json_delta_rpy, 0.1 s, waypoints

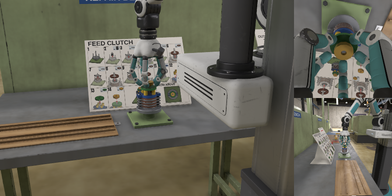R 498 208 145, 0 0 -100, 69 73 0, 46, tips 0 -31 146, 30 -9 147, 19 25 147, -18 25 147, -30 -9 146. Base. Camera -495 430 406, 93 -20 -30, -22 -98 -1

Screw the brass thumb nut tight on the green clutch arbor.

{"arm": {"position": {"x": 0.7, "y": 0.4, "z": 0.1}, "rotation": {"roll": 0.0, "pitch": 0.1, "yaw": 36.9}, "thumb": {"thumb_x": 0.0, "thumb_y": -0.9, "thumb_z": -0.9}, "index": {"index_x": 0.3, "index_y": -0.9, "index_z": -0.4}, "middle": {"middle_x": -0.7, "middle_y": 0.8, "middle_z": -0.5}, "ring": {"ring_x": 0.1, "ring_y": -0.1, "ring_z": 0.0}, "little": {"little_x": -0.6, "little_y": 0.0, "little_z": 0.2}}, "base": {"forward": -0.2, "left": 0.3, "turn_left": 0.0}}
